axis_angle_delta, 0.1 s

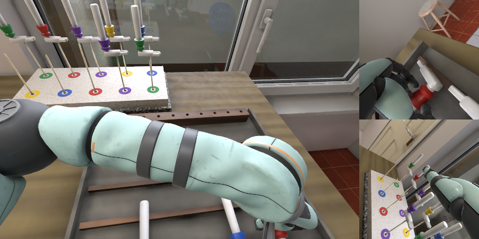R 626 21 294, 15 19 -97, 62 75 24, 25, tips 46 87 63, 22 121 81, 3 129 86. L 341 -225 22, 0 0 -100, 12 99 0, 19, tips 14 -17 91, 14 -61 92, 5 -36 62. Base. Head -9 23. Camera 288 -15 376, 69 -14 -71, -14 -99 6

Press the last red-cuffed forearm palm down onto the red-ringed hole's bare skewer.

right position: 0.0 0.0 0.0; rotation: -0.95 0.30 0.05 0.1; gripper: 2.5; thumb: 0.1 0.0 0.0; index: 0.0 0.0 0.1; middle: 0.0 0.0 0.1
left position: 0.0 0.0 -0.1; gripper: 1.9; thumb: 0.0 -0.1 0.0; index: 0.0 0.1 0.0; middle: 0.0 -0.1 0.1
